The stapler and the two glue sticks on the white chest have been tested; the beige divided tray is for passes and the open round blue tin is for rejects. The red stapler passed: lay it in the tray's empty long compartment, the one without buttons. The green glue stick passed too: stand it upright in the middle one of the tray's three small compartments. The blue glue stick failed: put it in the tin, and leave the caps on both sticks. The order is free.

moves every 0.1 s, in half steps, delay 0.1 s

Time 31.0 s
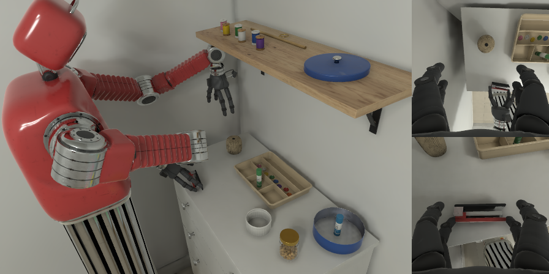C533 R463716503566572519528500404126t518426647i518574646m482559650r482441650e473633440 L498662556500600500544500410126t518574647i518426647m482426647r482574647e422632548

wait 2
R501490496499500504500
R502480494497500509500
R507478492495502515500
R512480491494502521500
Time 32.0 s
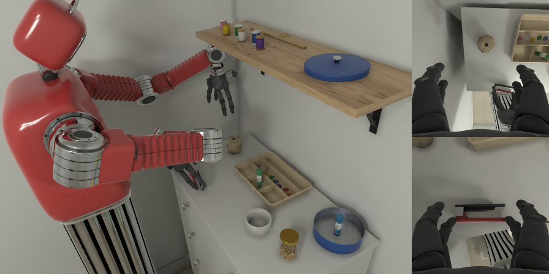C533 R467711499545588512526500403126t518426647i518574646m482559650r482441650e485627433 L498662556500600500544500410126t518574647i518426647m482426647r482574647e422632548

R524490481492504535500
R524492481492504535500
R526494480490502535500
R524496481490502533500
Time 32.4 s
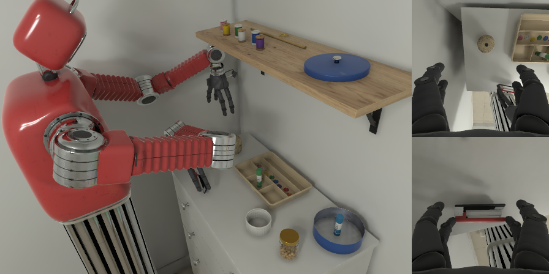C533 R472710495521598505524500403126t518426647i518574646m482559650r482441650e493625424 L498662556500600500544500410126t518574647i518426647m482426647r482574647e422632548

R524496481492502533500
R525498479492502535500
R525500479492502533500
R524502481492502533500
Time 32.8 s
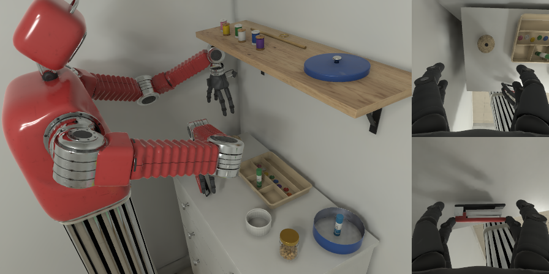C533 R477710491495600498523499403126t518426647i518574646m482559650r482441650e497626416 L498662556500600500544500410126t518574647i518426647m482426647r482574647e422632548

R524504481492504533500
R524506481492504533500
R524510481492502535500
R521512482492502533500
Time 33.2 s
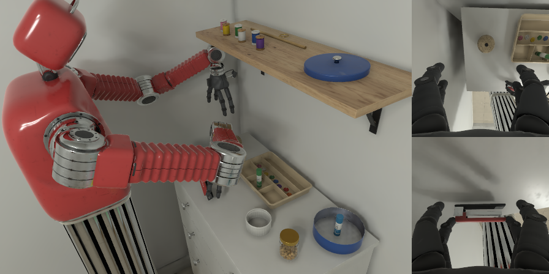C533 R482711486470595493521500402126t518426647i518574646m482559650r482441650e497629412 L498662556500600500544500410126t518574647i518426647m482426647r482574647e422632548

R513514488494502528500
R509514493496502524500
R505512493496500518500
R504510495498500512500
